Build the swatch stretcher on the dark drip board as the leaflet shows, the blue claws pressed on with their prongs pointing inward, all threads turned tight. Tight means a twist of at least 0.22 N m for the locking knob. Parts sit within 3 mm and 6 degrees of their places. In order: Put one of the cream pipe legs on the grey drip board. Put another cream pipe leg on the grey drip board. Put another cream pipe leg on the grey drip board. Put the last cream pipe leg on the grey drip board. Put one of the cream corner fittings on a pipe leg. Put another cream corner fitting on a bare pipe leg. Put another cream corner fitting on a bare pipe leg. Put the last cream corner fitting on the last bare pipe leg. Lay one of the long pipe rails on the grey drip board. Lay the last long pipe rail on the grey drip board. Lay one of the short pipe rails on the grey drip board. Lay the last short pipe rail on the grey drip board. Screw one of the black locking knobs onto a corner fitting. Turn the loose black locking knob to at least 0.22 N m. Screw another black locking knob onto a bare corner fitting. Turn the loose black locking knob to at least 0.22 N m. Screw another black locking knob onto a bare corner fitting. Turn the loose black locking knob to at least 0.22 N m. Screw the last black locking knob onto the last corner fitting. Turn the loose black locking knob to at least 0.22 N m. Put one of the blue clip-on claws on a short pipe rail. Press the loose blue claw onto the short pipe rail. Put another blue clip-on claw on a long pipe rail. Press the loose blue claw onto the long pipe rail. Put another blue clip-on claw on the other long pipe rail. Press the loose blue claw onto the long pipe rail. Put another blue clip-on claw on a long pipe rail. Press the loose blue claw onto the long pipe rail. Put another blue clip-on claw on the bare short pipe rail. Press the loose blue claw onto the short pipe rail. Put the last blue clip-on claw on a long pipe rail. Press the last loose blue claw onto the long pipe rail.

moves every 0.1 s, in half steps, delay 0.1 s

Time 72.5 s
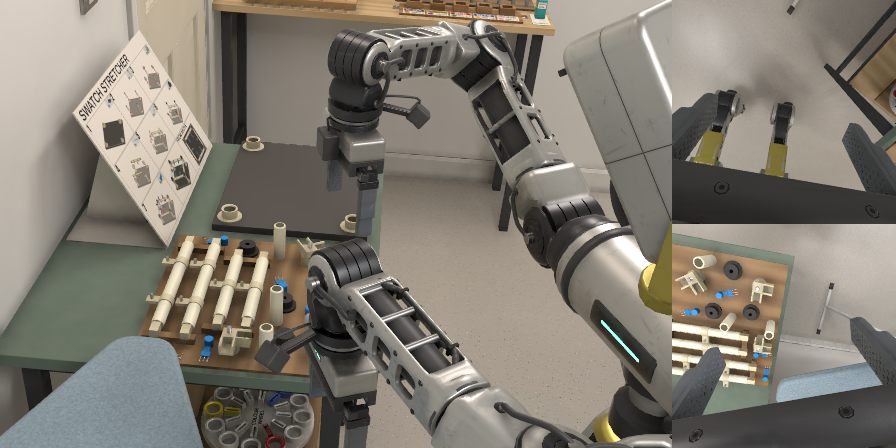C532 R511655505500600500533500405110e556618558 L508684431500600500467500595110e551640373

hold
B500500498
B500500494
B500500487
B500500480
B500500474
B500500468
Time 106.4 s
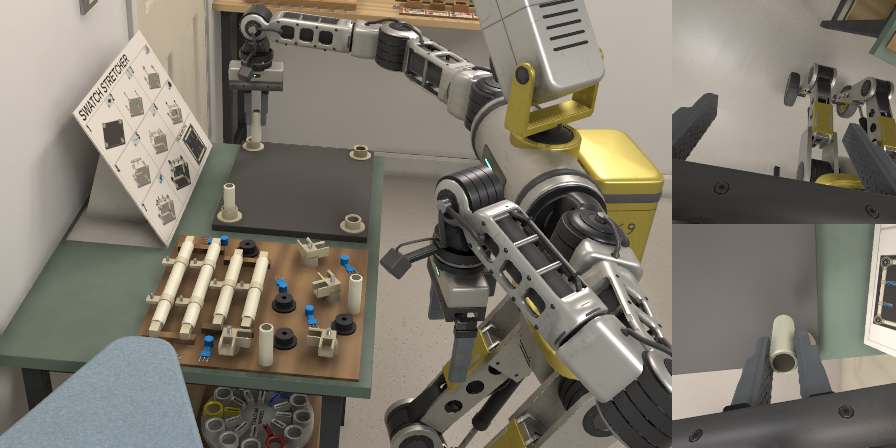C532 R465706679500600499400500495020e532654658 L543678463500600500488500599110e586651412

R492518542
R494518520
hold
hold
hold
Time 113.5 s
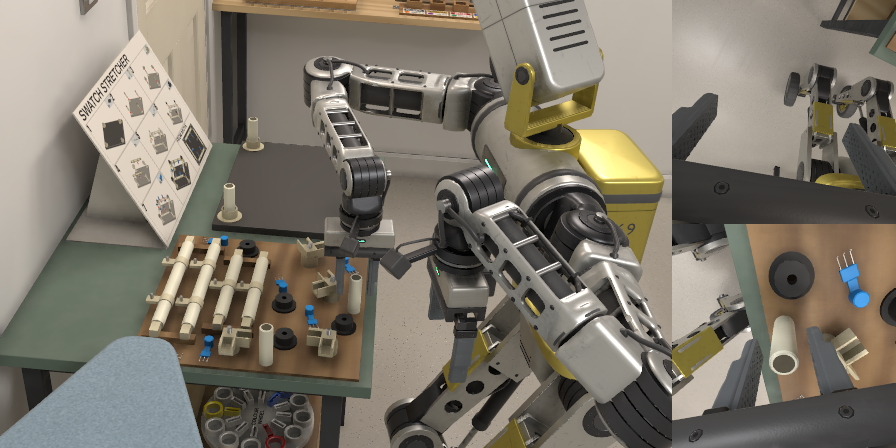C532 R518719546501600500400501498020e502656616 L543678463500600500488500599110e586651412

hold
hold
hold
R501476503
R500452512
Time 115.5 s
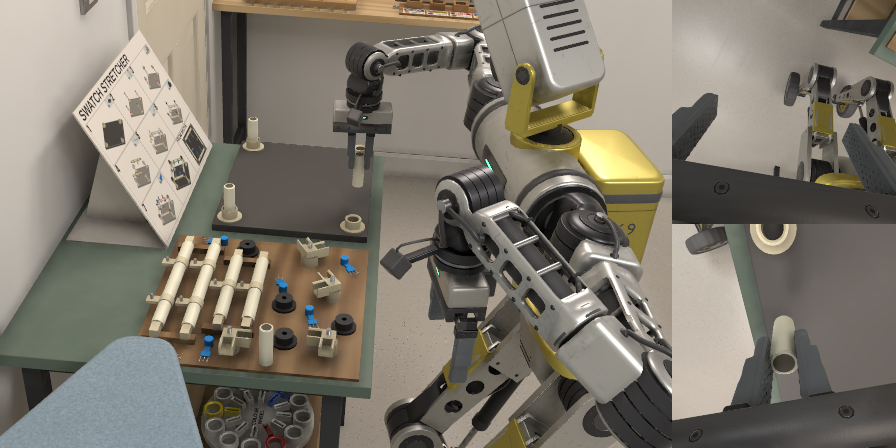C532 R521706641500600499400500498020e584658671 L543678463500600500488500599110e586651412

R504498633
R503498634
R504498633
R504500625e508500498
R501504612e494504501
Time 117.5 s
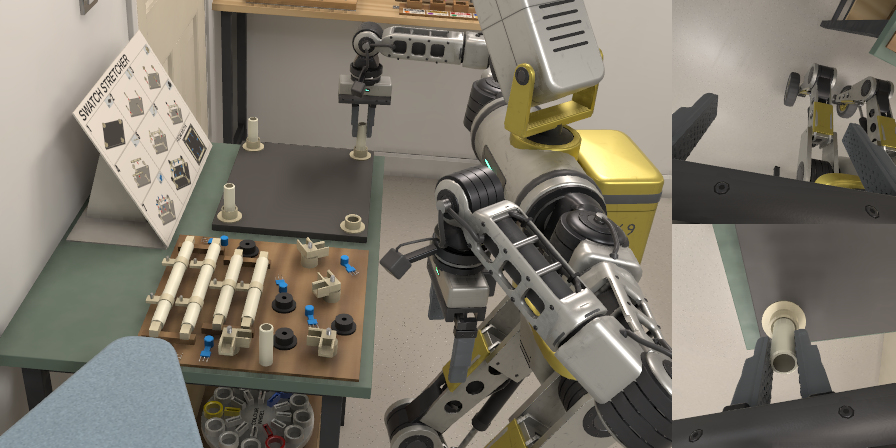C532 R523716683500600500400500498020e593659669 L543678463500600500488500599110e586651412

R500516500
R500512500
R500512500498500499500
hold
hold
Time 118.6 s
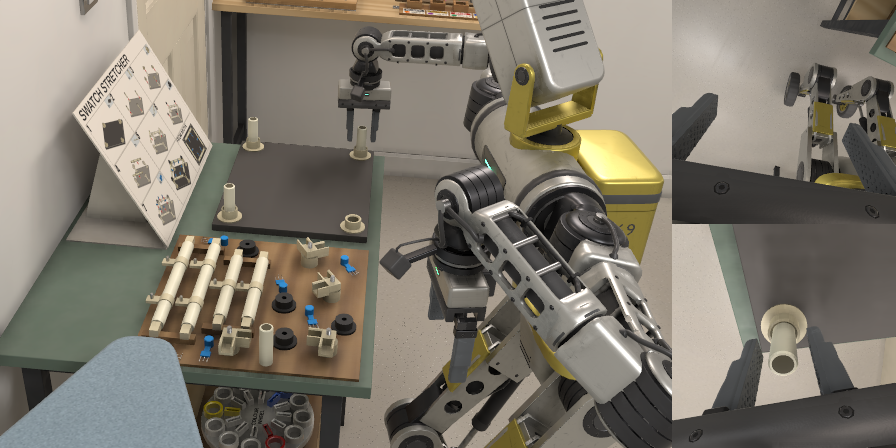C532 R523717683501600499400501498040e593659669 L543678463500600500488500599110e586651412

R500474500
R499450494e500502500
R491432466500496500500e494506501
R483428433500492500500
R478452401500488500500
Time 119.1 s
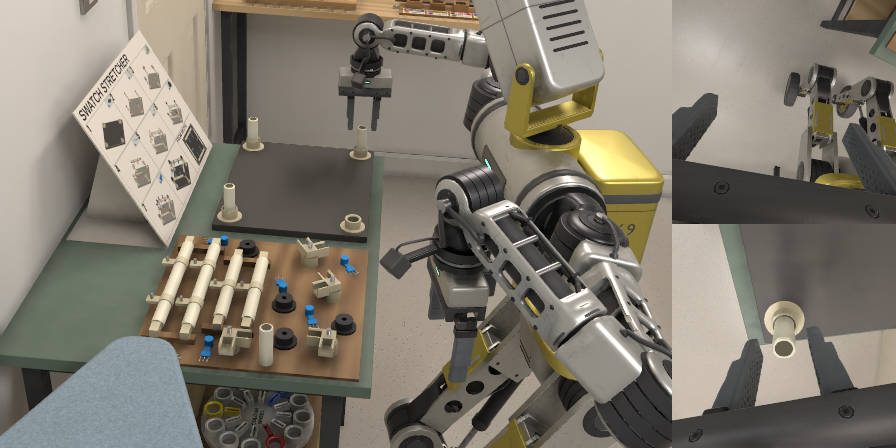C532 R521703676500600499400500495040e592659669 L543678463500600500488500599110e586651412

R473482381500484500500
R471498373500480500500
R470502372500476500500e439500507
R470504372498474499500
R470504372498474499500
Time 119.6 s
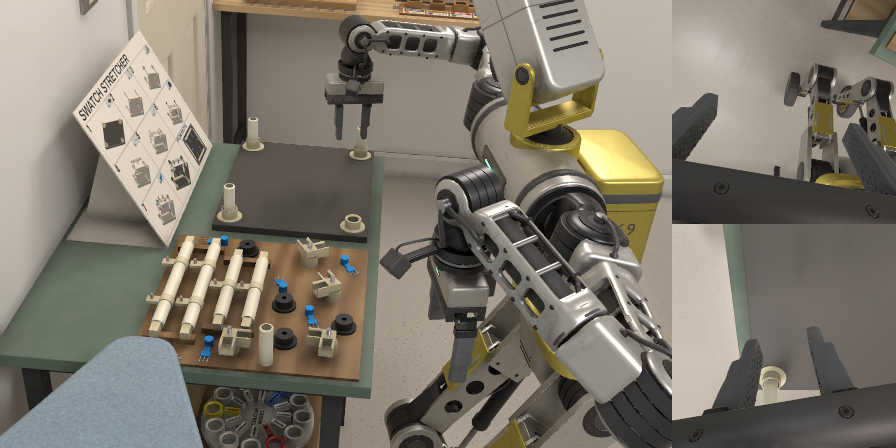C532 R514701646500600500402500478040e578657671 L543678463500600500488500599110e586651412

R472504371498472499500
R472504371499470502500
R472504371499470502500
R470504372498470499500
R470504372498470499500e370484447
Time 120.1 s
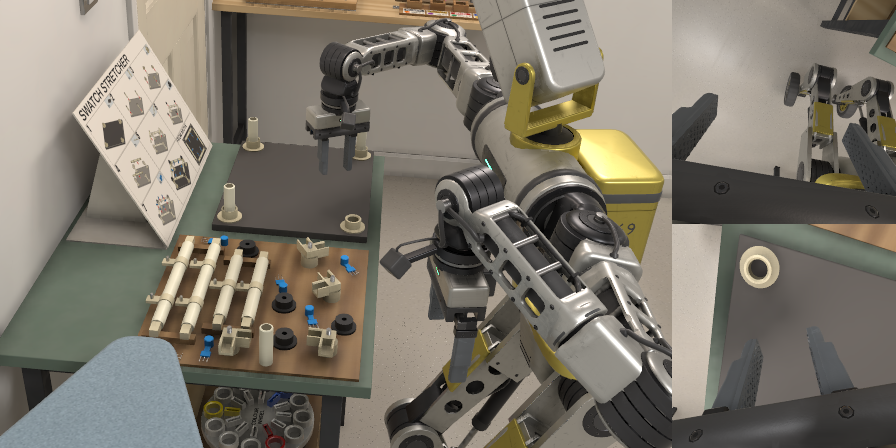C532 R506702612500600500412501453040e548654666 L543678463500600500488500599110e586651412

R470502372499470502500e375484433
R471502373499468502500e381486418
R471504373497468501500e392490408
R471504373498470499500e401494398
R470502372500470500500e414494393
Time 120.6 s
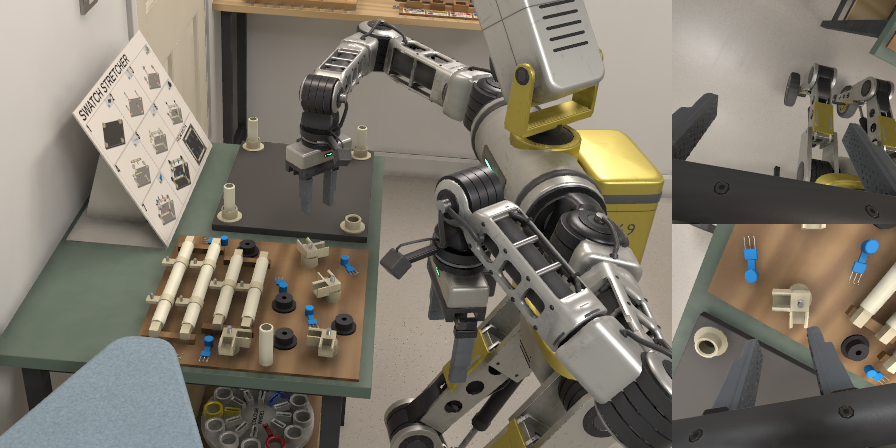C532 R498703578501600500428501430040e517650644 L543678463500600500488500599110e585651412

R470502372499470502500e426496385
R469504374499472502500e441500384
R470504375499474502500e454496379
R470504372499476502500
R470502372499478502500
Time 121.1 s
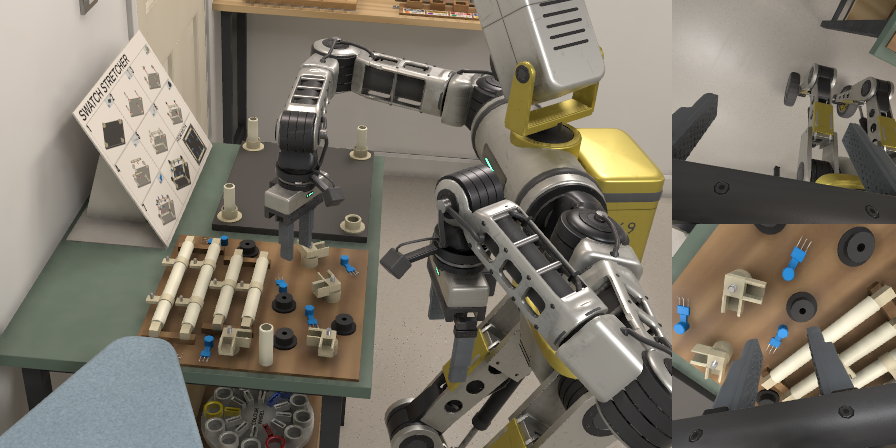C532 R491704544501600501448501414040e501650611 L543678463500600500488500599110e585652412

R470502375497482501500
R470506382497486501500
R474510396499490502500
R481518429499494502500
R487522464
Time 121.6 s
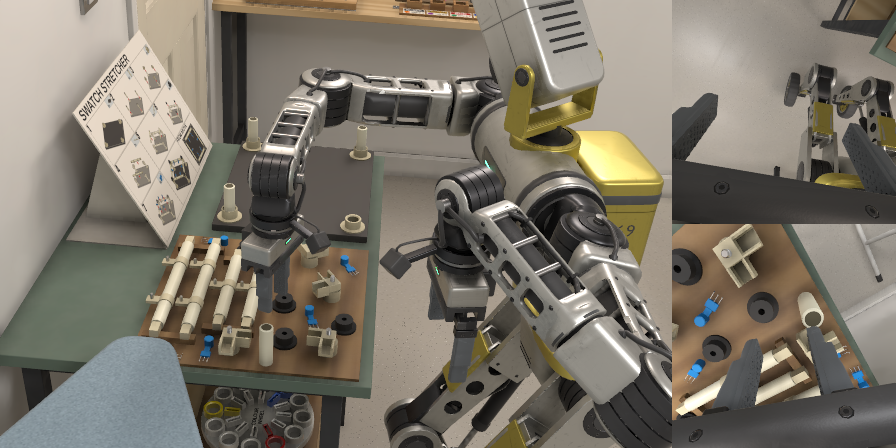C532 R484706513501600501461501408040e501652582 L543678462500600500488500599110e585652412

R490516489
hold
R499500502500500500500
hold
R500502500
R499512502
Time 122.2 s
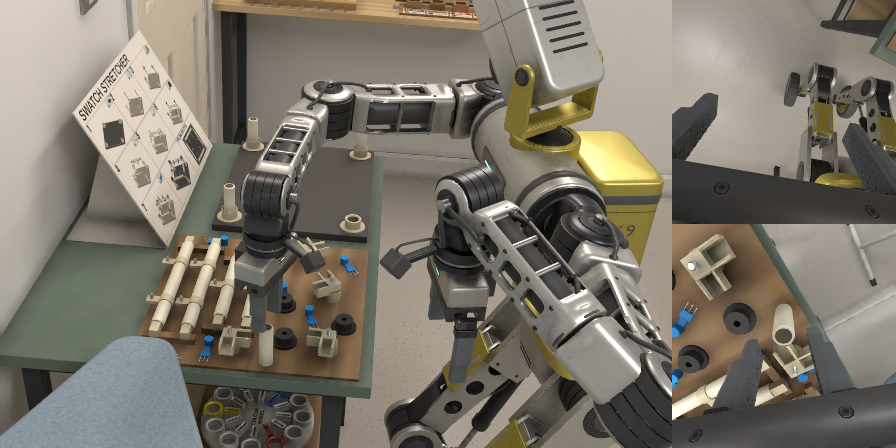C532 R483708510501600500461500408040e502653580 L543678463500600500488500599110e585652412

R499526502
R499538502
R500544500
R500536500
R500524500
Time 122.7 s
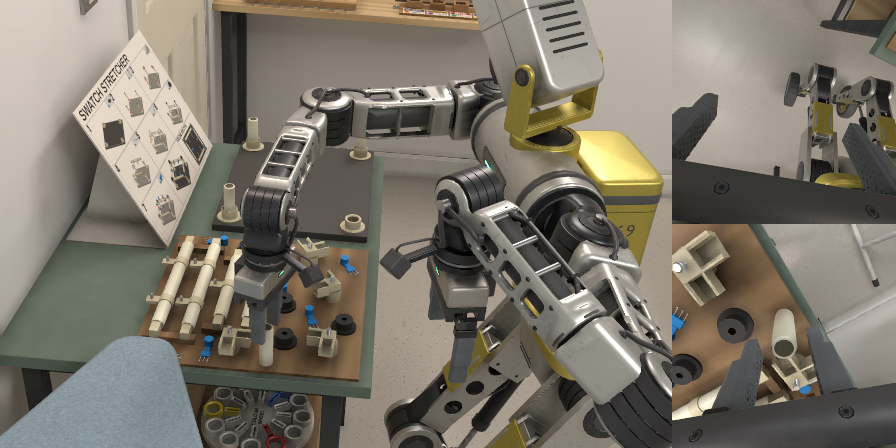C532 R483717510501600500461500408040e502657580 L543678463500600500488500599110e585652412

R500512500
R500506500
hold
hold
R500500500500500500460
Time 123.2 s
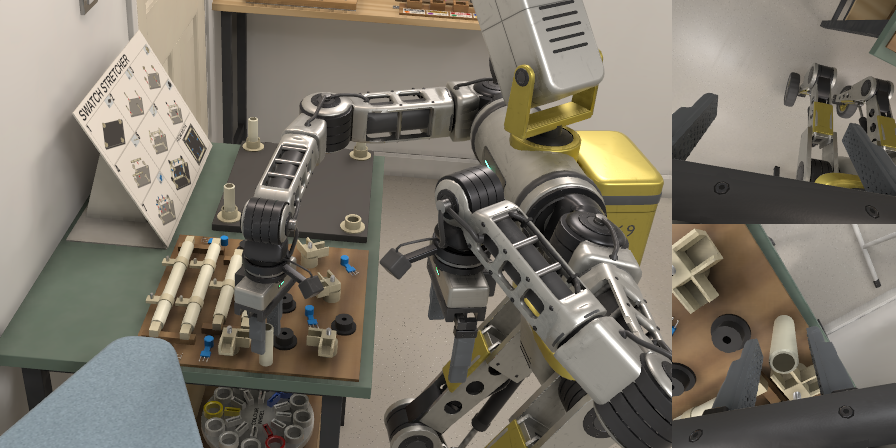C532 R483719511501600500461500408040e502658580 L543678463500600500488500599110e585652412

hold
hold
hold
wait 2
R502478501
R504454509
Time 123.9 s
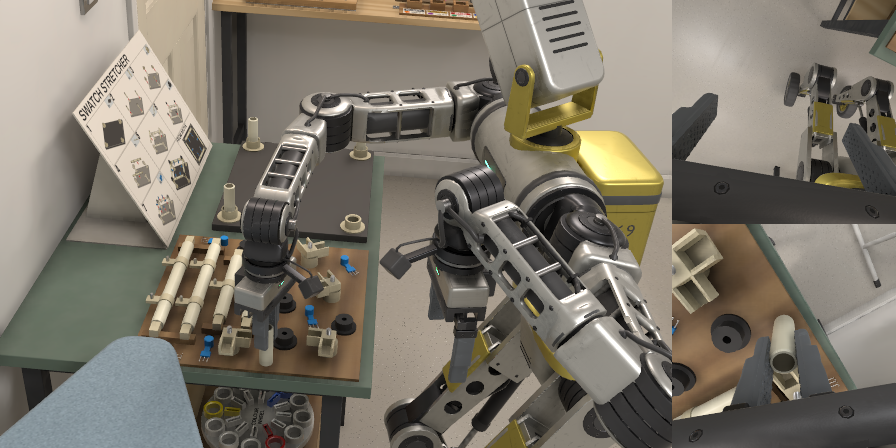C532 R483719511501600500461500408020e502658580 L543678463500600500488500599110e585652412

R514444542
R528450579
R535466605
R540484617
R543494619
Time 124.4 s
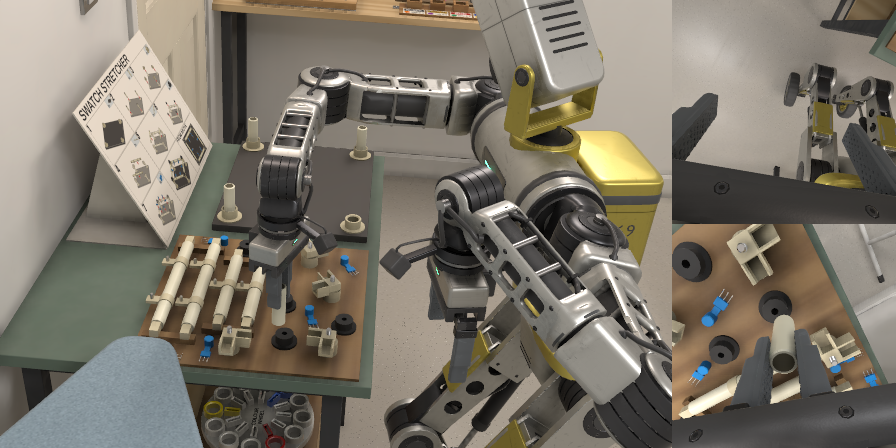C532 R489707528500600500461500408020e500652603 L543678463500600500488500599110e585652412

R543496619
R543496619
R542498621
R542498621e557496616
R543496619
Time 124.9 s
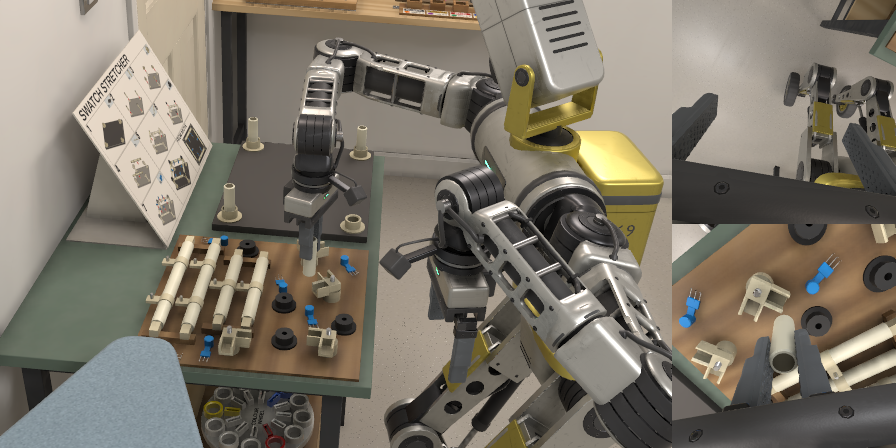C532 R500706560500600499461499408020e510651635 L543678463500600500488500599110e586652412

R543496619
R540498620
R535498621
R531498619
R533500608
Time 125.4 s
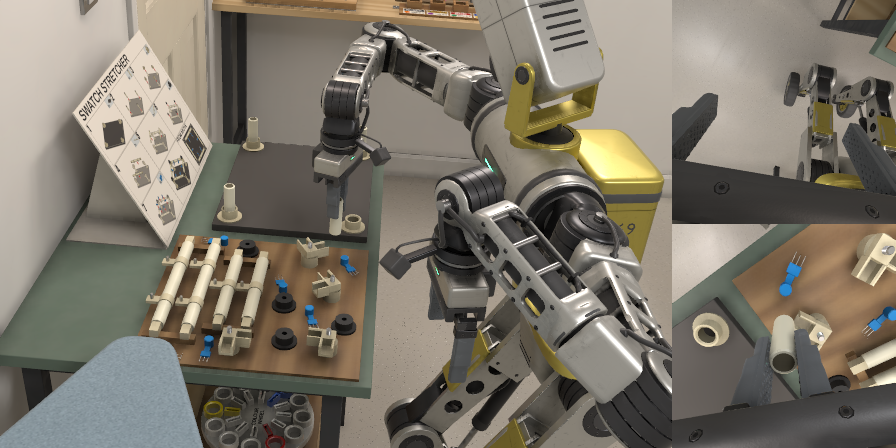C532 R510705591500600499461500408020e538653662 L543678463500600500488500599110e586651412

R535506591
R528514560
R519520531
R508514510
hold
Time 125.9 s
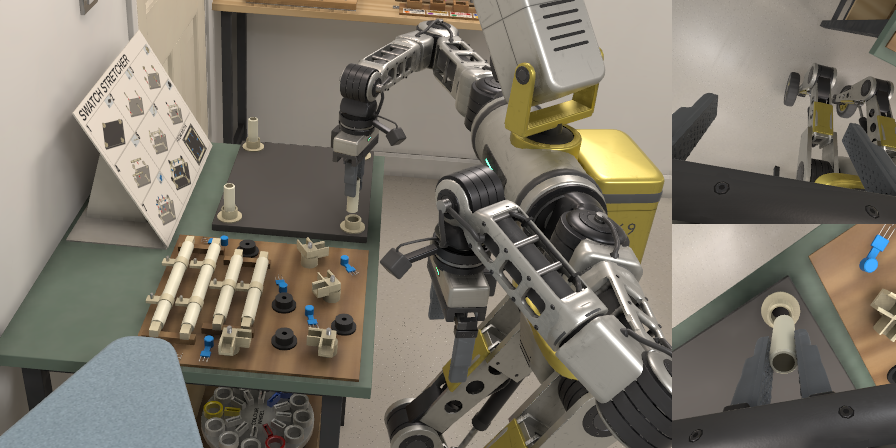C532 R517708608501600500461500408020e556655669 L543678463500600500488500599110e586651412

R500500500
hold
R500502500
R500510500
R502518501
R502520501
R500520500
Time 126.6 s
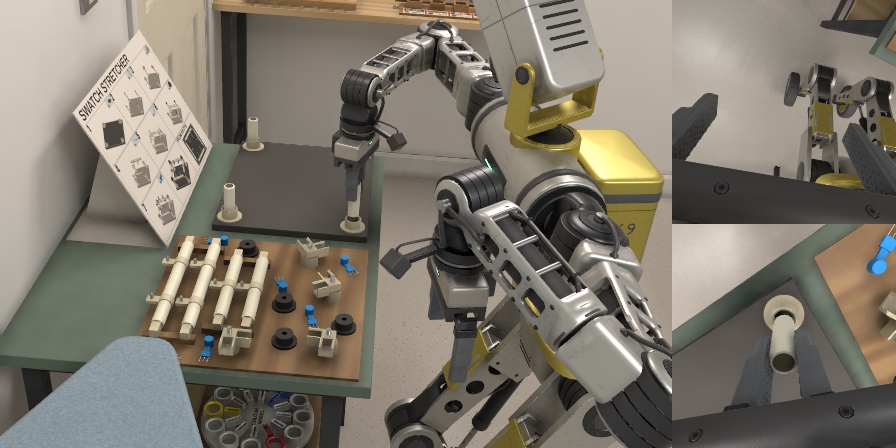C532 R517711608501600500461500408020e556656669 L543678463500600500488500599110e586651412

R500520500
R498520499
R500520500
R500518500
R500514500
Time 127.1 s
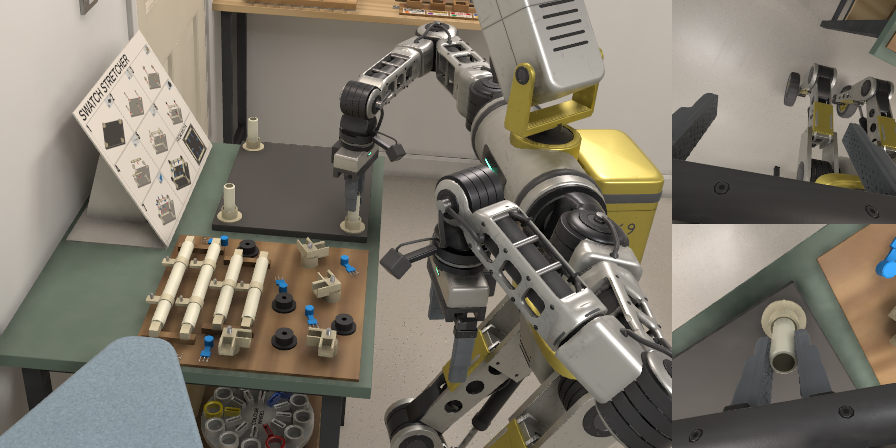C532 R517716608501600500461500408020e556656669 L543678463500600500488500599110e586651412

R500510500
hold
hold
R500506500
R500502500501500498520
hold
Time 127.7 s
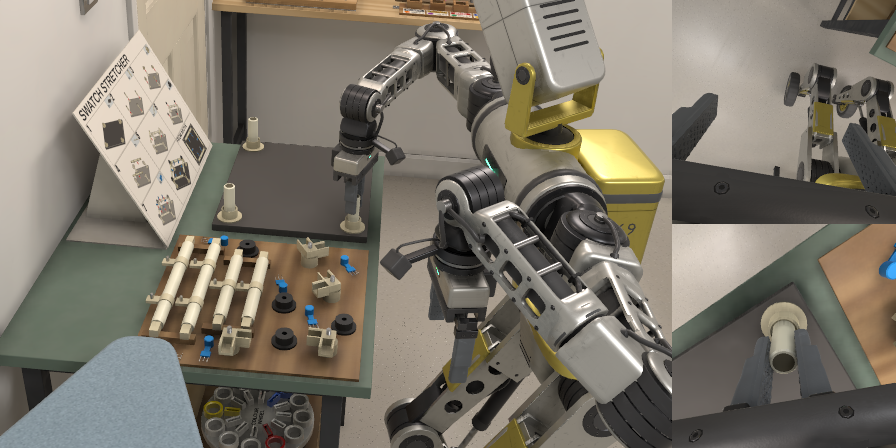C532 R517717608501600500461501408031e556656669 L543678463500600500488500599110e586651412

hold
hold
R500494500
R500476500
R500454500500500500486
R498424499
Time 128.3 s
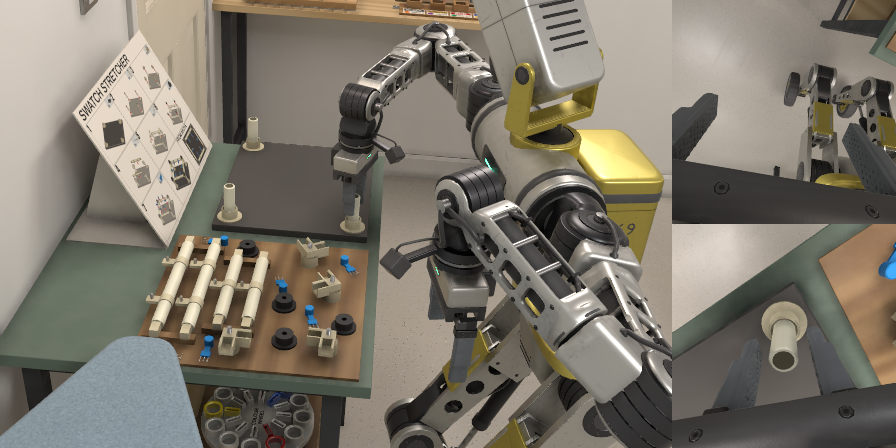C532 R517714608501600501461501408040e556656669 L543678463500600500488500599110e586651412

R494400491
R479402470e446472480
R461422445500500500500
R446464421
R440506408
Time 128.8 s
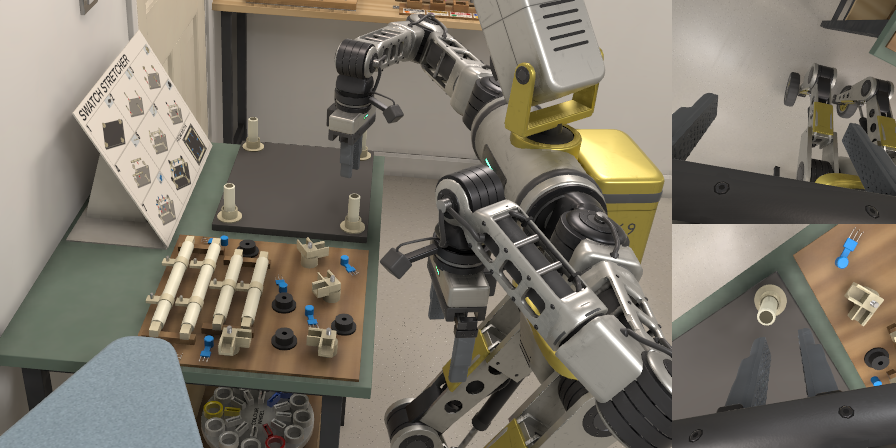C532 R512691600501600501461501408026e539649662 L543678463500600500488500599110e586651412

R440540408
R444558417499500502500
R461576442
R478582467
R491568487
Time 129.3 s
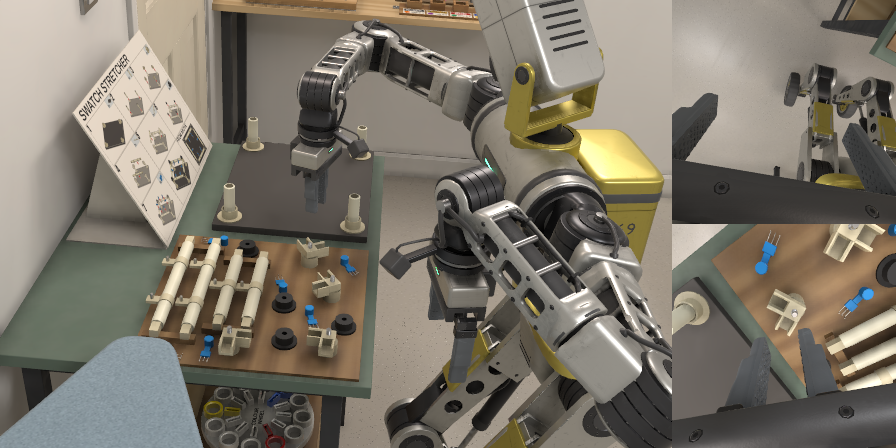C532 R498705580501600501461501408026e520653648 L543678463500600500488500599110e586651412

R497546498
R500524500
hold
hold
hold
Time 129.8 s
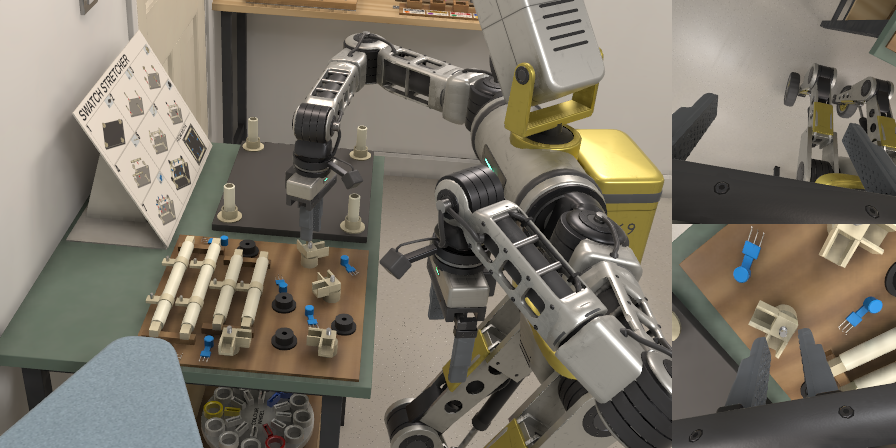C532 R498713579501600500461501408026e520656648 L543678463500600500488500599110e586651412

R499514502501500503500
R501528503
R501532503e500504500
R500526500
R500514500
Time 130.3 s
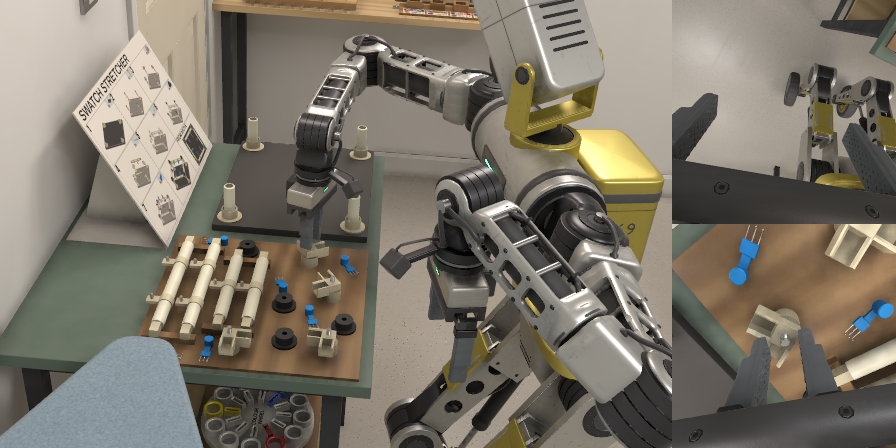C532 R498719579500600501461500408026e520657648 L543678463500600500488500599110e586651412

R500506500
hold
hold
R500500500500500500474
hold
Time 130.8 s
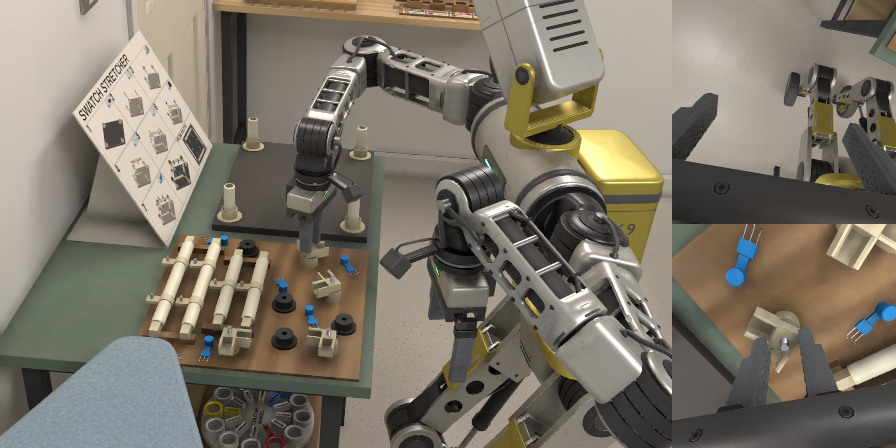C532 R498720579499600501461500408021e520657648 L543678463500600500488500599110e586651412

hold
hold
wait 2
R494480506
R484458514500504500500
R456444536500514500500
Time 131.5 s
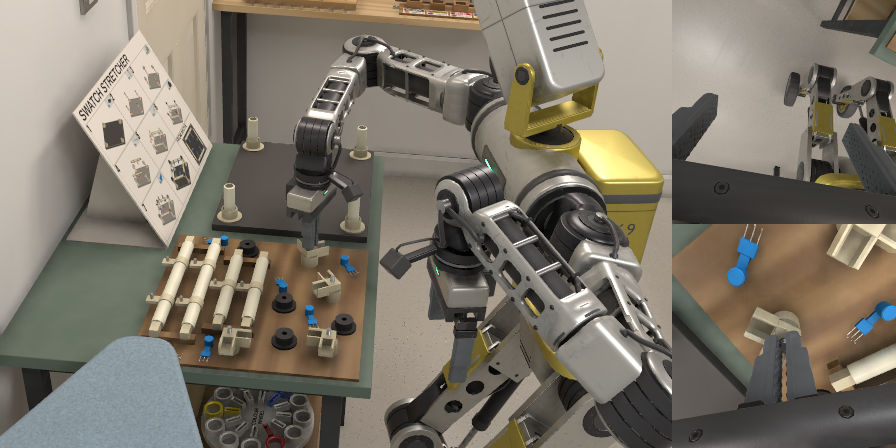C532 R496716581499600500460500408006e521656648 L543678463500600500488500599110e586651412

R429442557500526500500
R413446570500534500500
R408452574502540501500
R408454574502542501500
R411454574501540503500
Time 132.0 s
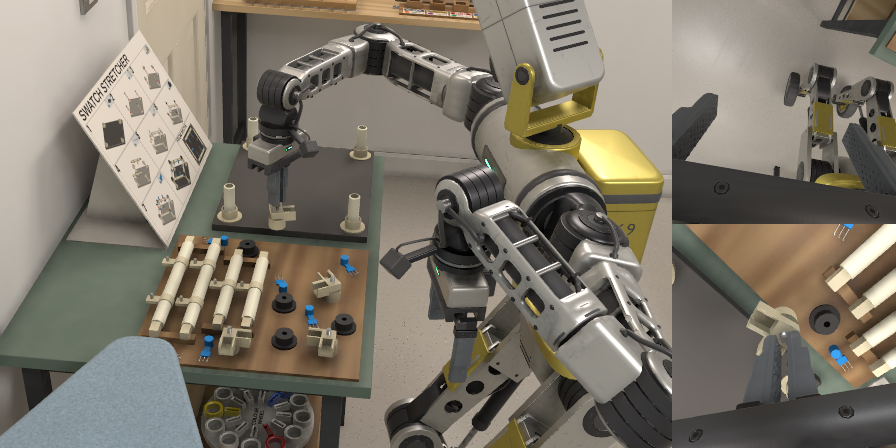C532 R477703597500600501437500423000e523652651 L543678463500600500488500599110e586651412

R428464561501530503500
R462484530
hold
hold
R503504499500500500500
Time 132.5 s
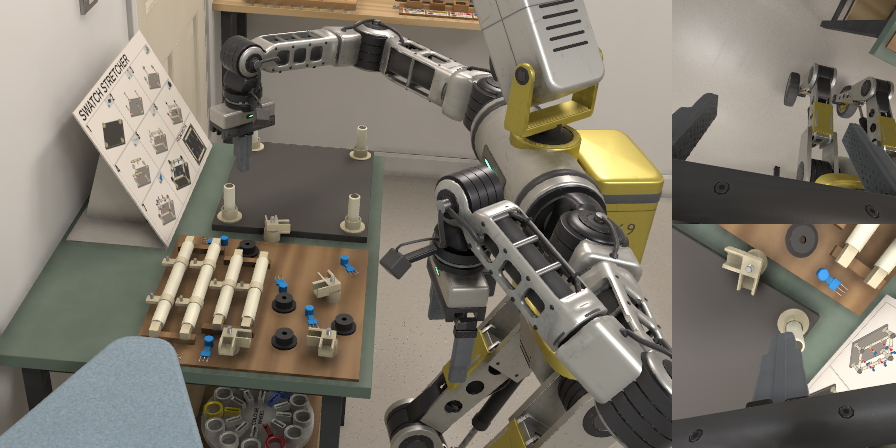C532 R465697607499600501424500435000e522650650 L543678463500600500488500599110e586651412

R516520493
R533540485500498500526
R551562475500494500500
R561574470499494497500
R553562476499496497500
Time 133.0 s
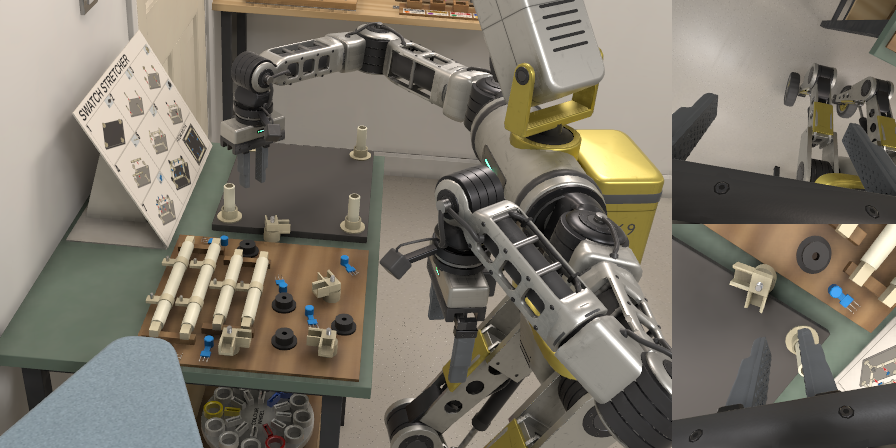C532 R473707603499600501426500433026e525655653 L543678463500600500488500599110e586651412

R534540484
R517520492
hold
hold
hold
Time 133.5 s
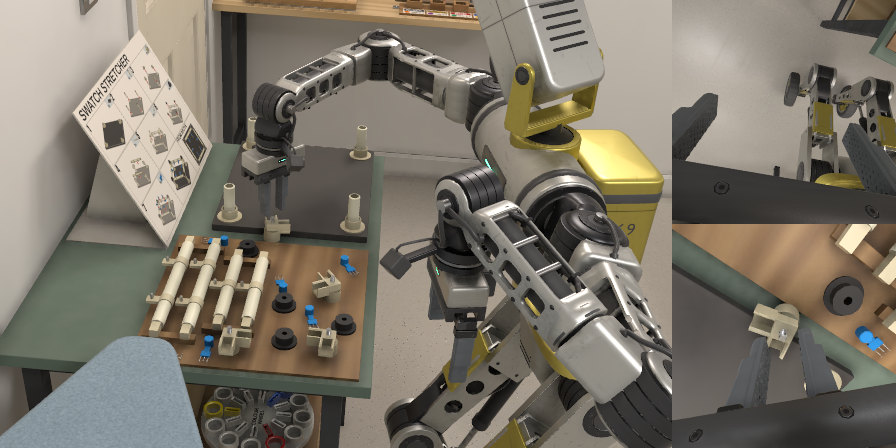C532 R479715600500600500427500432026e527656654 L543678463500600500488500599110e586651412

R499510502485500502500
R498522503472500503500
R500526504480500502500
R499524502
R500516500
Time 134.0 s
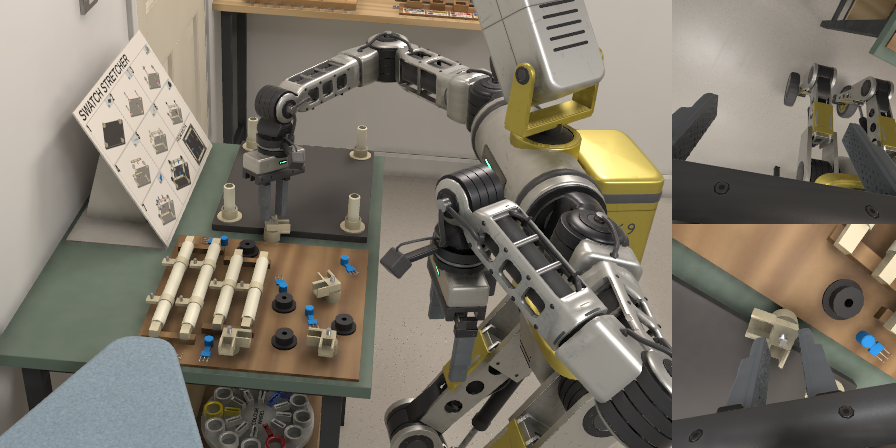C532 R479719600499599487427491433026e531659657 L543678463500600500488500599110e586651412

R500508500
R500502500499500502500
hold
hold
R500498500500500500474
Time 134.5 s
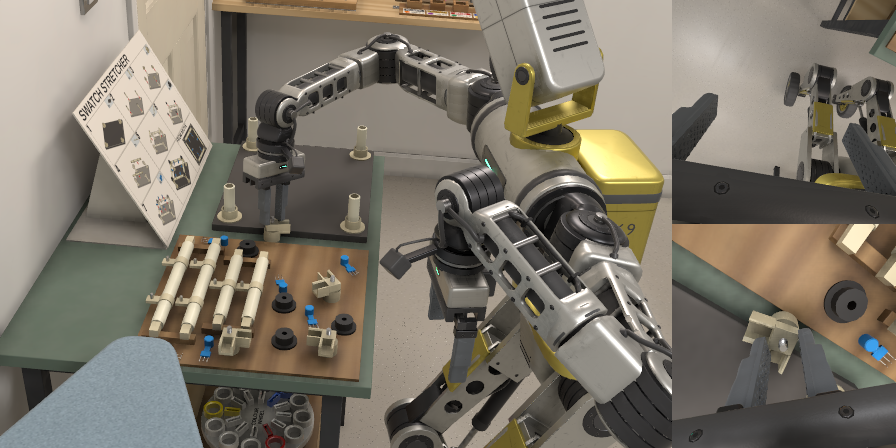C532 R479721600498599487427490432026e531659658 L543678463500600500488500599110e586651412

hold
R500500500
hold
hold
hold
R500480500
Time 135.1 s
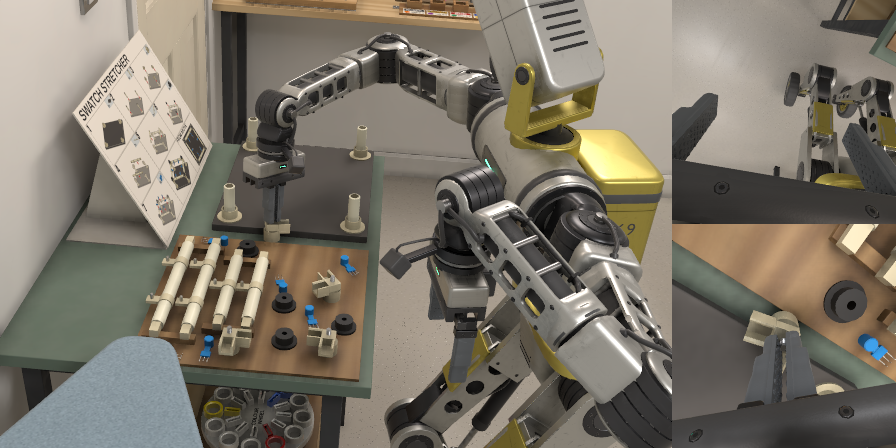C532 R479720600498599487427490432006e531659658 L543678463500600500488500599110e586651412

R497456501
R486428508503502499500
R470410517504508498500
R446416530509518496500e472466477
R425434540515526495500
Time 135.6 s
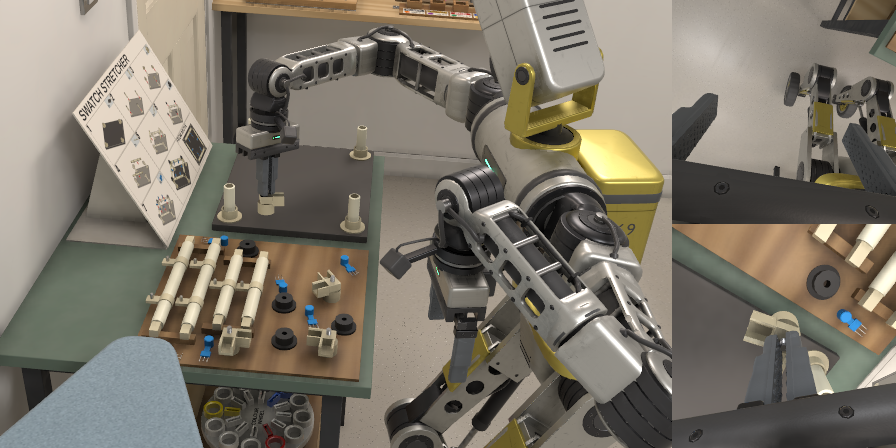C532 R473702604499600490422493437006e528654655 L543678463500600500488500599110e586651412

R421454542514526497500
R431470539513520499500
R454492528509512501500
R474510515
R490514505502502501500
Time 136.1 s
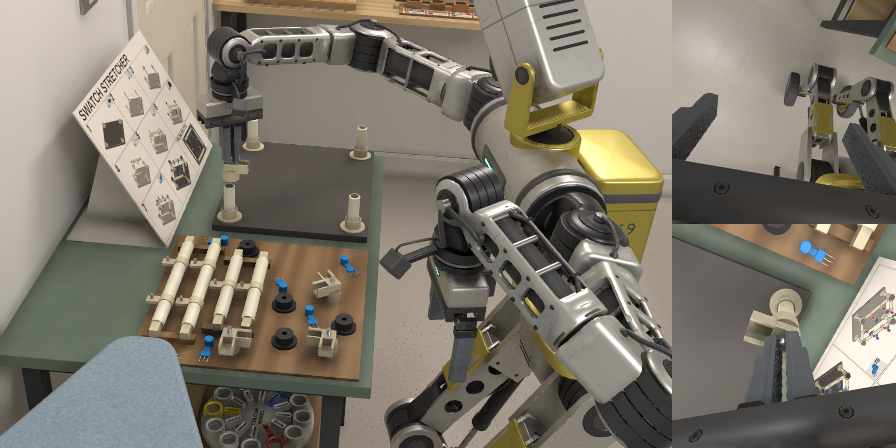C532 R458697612500600500414500450006e520650648 L543678463500600500488500599110e586651412

hold
hold
hold
R503506499500498500500
R503514499
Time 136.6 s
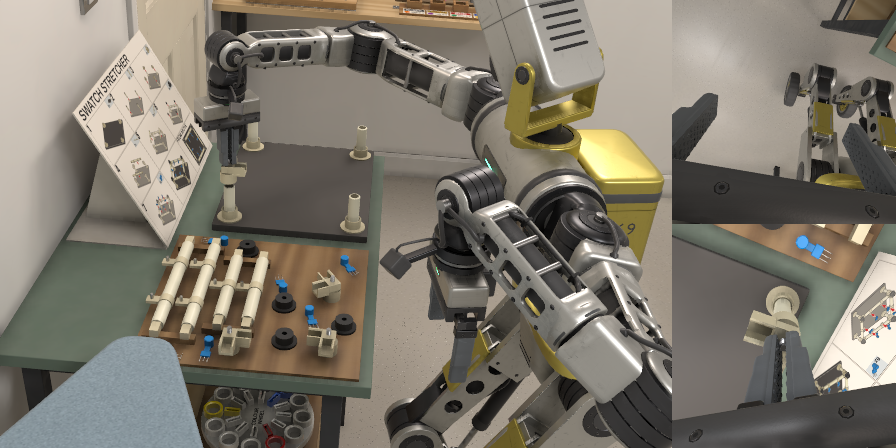C532 R458698612500600500414500449006e520651648 L543678463500600500488500599110e586651412

R501516498
R501516498
R500516500
R500518500
R500520500
